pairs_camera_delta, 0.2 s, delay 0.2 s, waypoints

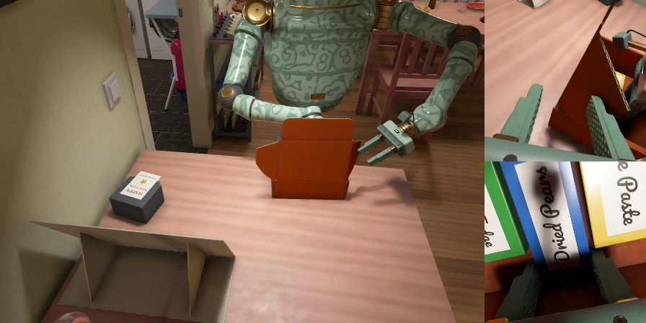R 220 30 1255, 1 79 62, -100 -2 3, 49. L 375 -17 1062, -83 54 14, -26 -60 75, 46. Base. Camera 826, -1 -78 -63

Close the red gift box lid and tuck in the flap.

R: position x=+0 y=+3 z=+2 rotation rx=+0.3 ry=+0.2 rz=+0.2 grip=-3 | L: position x=-53 y=+0 z=-1 rotation rx=+0.2 ry=+13.5 rz=+11.0 grip=+1 | base forward=+0 left=+0 turn_left=+0.0
